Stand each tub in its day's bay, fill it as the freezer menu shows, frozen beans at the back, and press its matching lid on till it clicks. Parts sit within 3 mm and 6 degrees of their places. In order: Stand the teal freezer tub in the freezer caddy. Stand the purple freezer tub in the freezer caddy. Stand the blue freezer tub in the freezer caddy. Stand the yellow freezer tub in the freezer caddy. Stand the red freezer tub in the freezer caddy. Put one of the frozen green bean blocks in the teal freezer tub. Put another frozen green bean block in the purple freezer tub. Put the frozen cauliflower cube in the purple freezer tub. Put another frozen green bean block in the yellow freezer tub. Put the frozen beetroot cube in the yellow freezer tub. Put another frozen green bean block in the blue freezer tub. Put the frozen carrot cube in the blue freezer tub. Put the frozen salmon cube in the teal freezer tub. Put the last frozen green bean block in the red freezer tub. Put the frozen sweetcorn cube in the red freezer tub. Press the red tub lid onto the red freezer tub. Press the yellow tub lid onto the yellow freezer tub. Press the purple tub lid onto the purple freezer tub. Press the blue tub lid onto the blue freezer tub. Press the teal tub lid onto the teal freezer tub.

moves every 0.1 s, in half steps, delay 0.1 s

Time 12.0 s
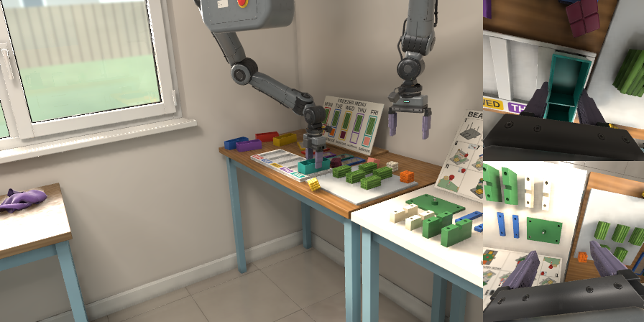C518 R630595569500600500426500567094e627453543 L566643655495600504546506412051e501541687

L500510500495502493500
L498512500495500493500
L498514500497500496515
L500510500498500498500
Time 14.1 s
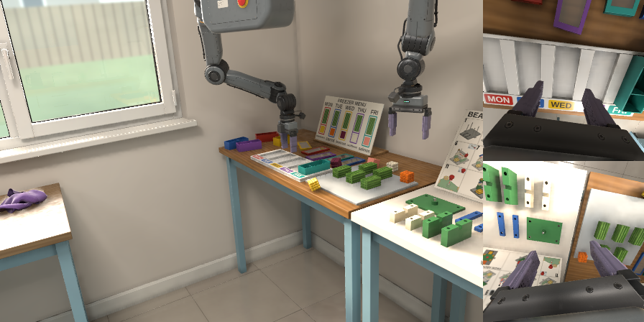C518 R630595569500600500426500567094e627453543 L543634695500600500539500408072e470541712

L437500604
L436500602500504500500
L439500606500506500500
L441500605500506500500
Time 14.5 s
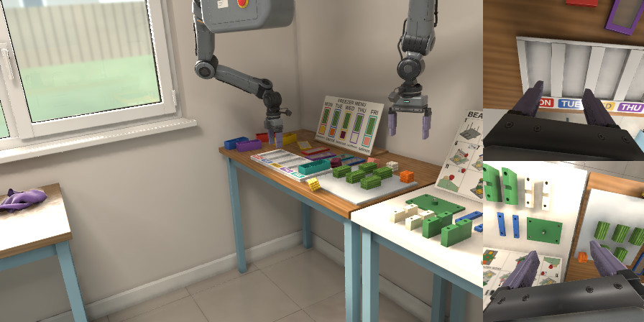C518 R630595569500600500426500567094e627453543 L527634722500600500535500406072e456532726

L441500603500506500500
L439500604500506502500
L439500606500506500500e474470527
L441500603500506500500
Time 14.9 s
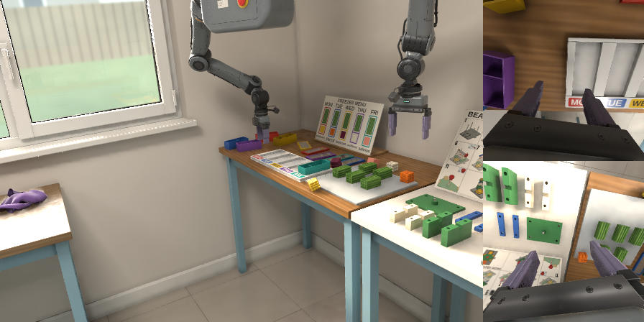C518 R630595569500600500426500567094e627453543 L515634742500600500531500405072e451526733

L440502600500506500500
L445504597502504500500
L450506586502504500500
L460512564500504500500
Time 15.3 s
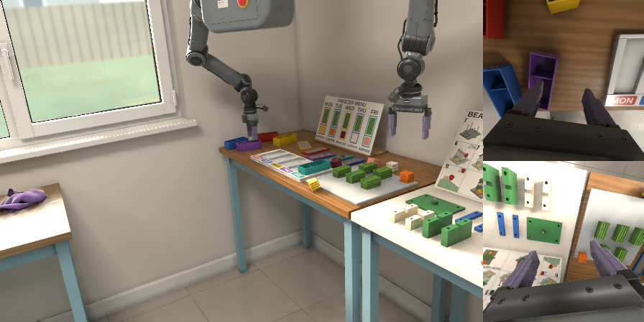C518 R630595569500600500426500567094e627453543 L502634764500600500527500404072e448520738

L473516545
L490510522
L497504505
hold
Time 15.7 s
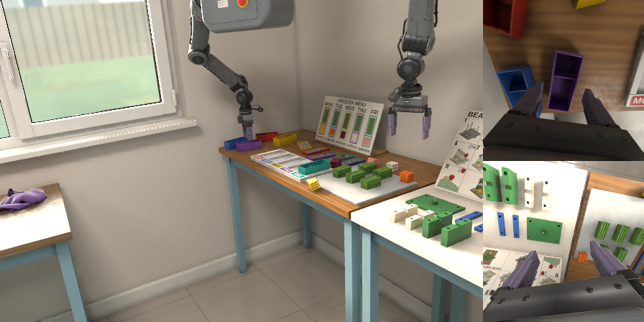C518 R630594569500600500426500567094e627453543 L498637772500600500526500403072e450519740

hold
L502524500
L500548500500502500475
L502548500
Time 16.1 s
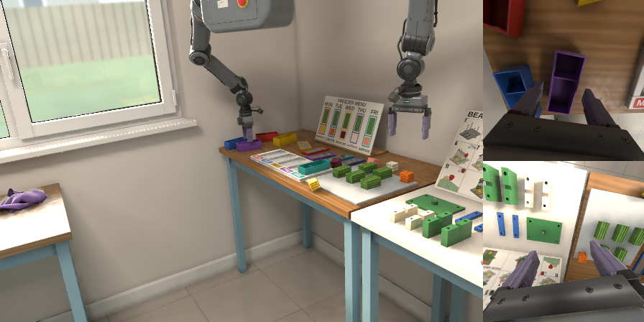C518 R630595569500600500426500567094e627453543 L497641772500600500526500403072e451520739

L500534502
L500518502
hold
hold
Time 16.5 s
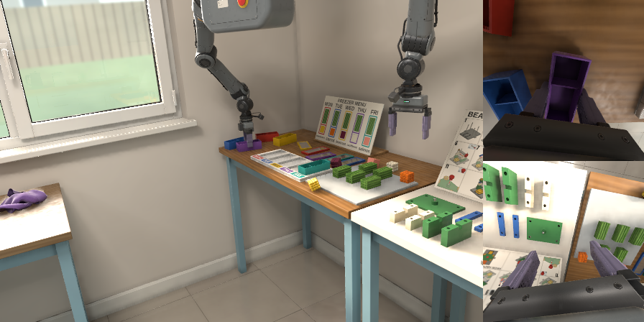C518 R630595569500600500426500567094e627453543 L498647773500600500525500403051e458524738

hold
L500502498500500500495
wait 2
L503482493500494500500
L509464484500484500500
L520458464500464502500
L533460444500446502500
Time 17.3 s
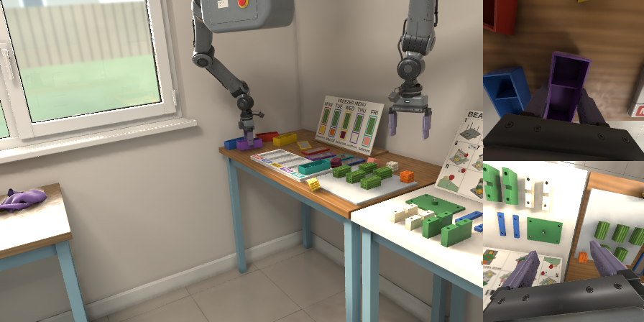C518 R630595569500600500426500567094e627453543 L499643771500600500531500405051e454522738

L541474430502436500500e474520468
L543486430502430500500e489530459
L542494428500430500500e501534457
L543498430500430500500
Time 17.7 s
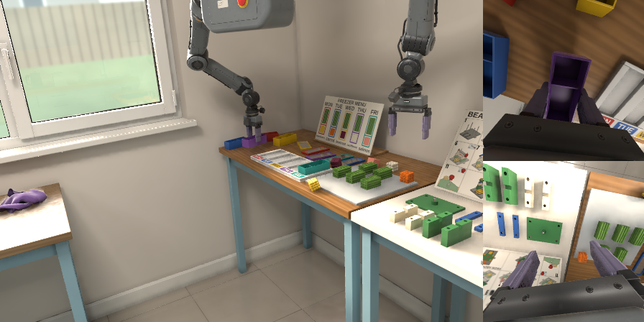C518 R630595569500600500426500567094e627453543 L507637757499600501571501429051e448526732

L541500430502430502500
L542500428502430502500
L544500427502430500500
L543500430502430500500
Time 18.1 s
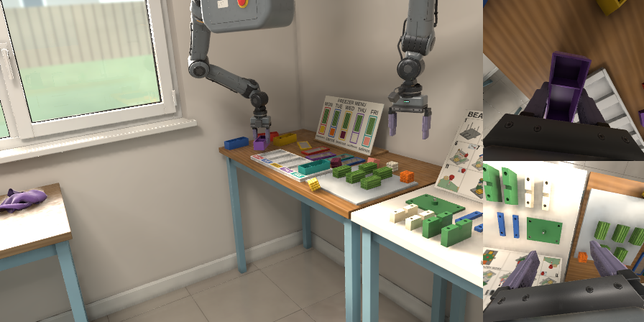C518 R630595569500600500426500567094e627453543 L516636741498600501597502476051e450534721

L541500430502430500500e514534429
L543500430502430500500
L542502428502430500500
L543500430504430499500
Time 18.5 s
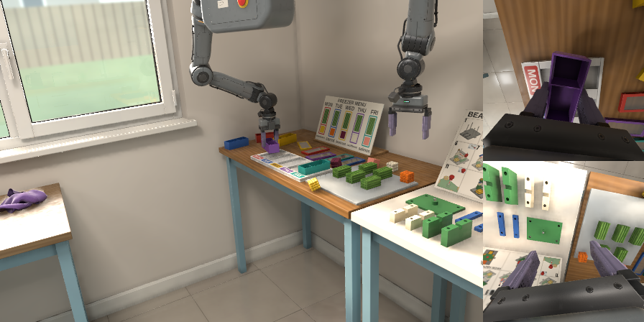C518 R630595569500600500426500567094e627453543 L526636725497600501595502530051e453541706

L542500428504430499500
L542500428502432500500
L543500430502432500500
L543500430504432499500
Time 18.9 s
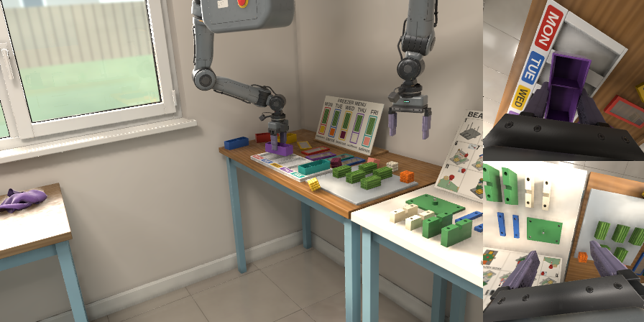C518 R630595569500600500426500567094e627453543 L535637709497600502566501575051e458545693

L543500430504430499500
L541500430504430497500
L543500430504432497500
L541502430504432499500
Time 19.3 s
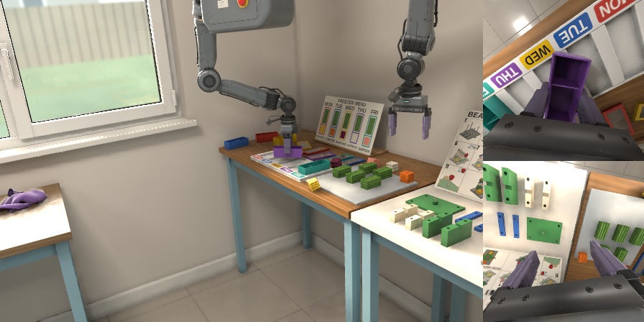C518 R630594569500600500426500567094e627453543 L545637693496600502518499598051e464546685

L543504432504432499500
L540506436504436499500
L528510453502452500500
L517512471502472500500
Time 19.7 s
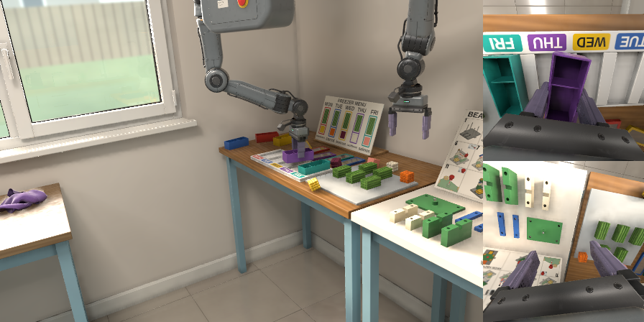C518 R630594569500600500426500567094e627453543 L554638678495600503467496594051e474547677

L508508486502486500500
hold
L500500500
hold
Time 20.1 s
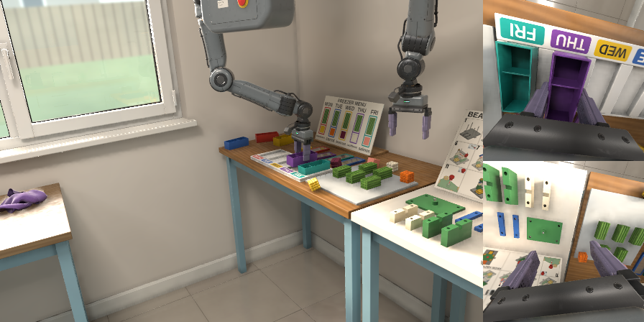C518 R630595569500600500426500567094e627453543 L556639674495600503454495589051e478546675

hold
hold
hold
L500500502
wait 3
L500506500
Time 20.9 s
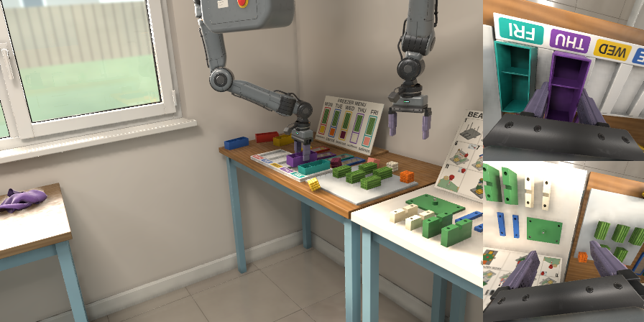C518 R630595569500600500426500567094e627453543 L556640674495600503454495589051e478546675

L500514500
L500512500
L500508502
L504504501
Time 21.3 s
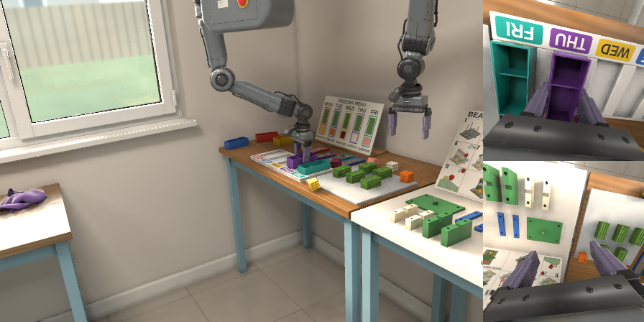C518 R630595569500600500426500567094e627453543 L556642675495600503454495589051e479546674

L506502499500500498500
L504506497497500494500
L498512500495500493500
L498514502495500493500
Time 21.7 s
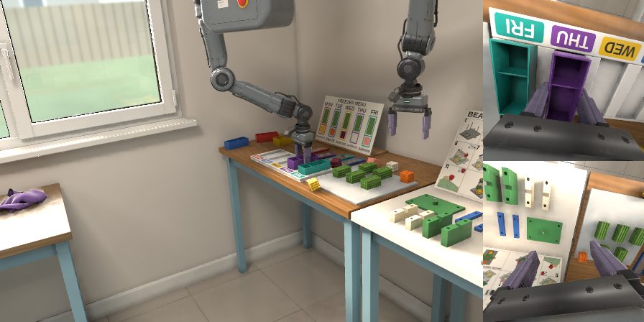C518 R630595569500600500426500567094e627453543 L557643674498600502454497589051e479546674

L498514500497500496515
L498508498
L500502500
hold
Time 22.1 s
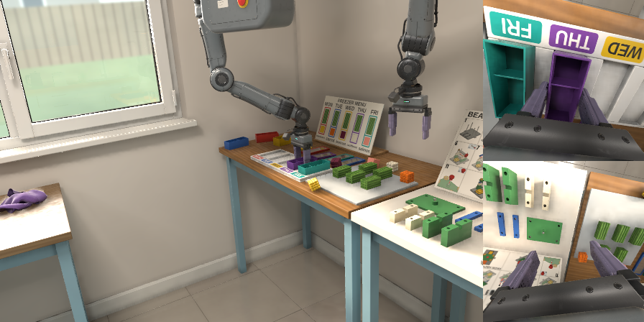C518 R630594569500600500426500567094e627453543 L556645674500600500454500589064e478546672

hold
hold
L500476502
L493454509
L472448539
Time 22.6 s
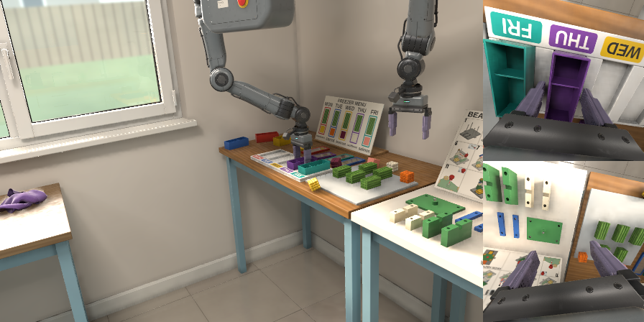C518 R630594569500600500426500567094e627453543 L557643675500600500454500589066e477546672

L453452571498498500506
L439472594
L432492601500498500500
L430500603
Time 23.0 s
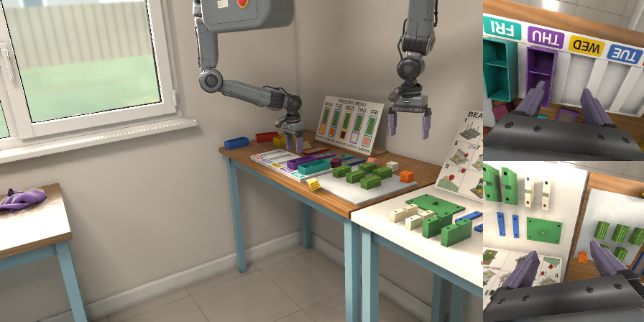C518 R630595569500600500426500567094e627453543 L548634688500600499453501588068e464546674

L431502605500496500500
L433502605
L432500603502498502500
L430500603502498502500
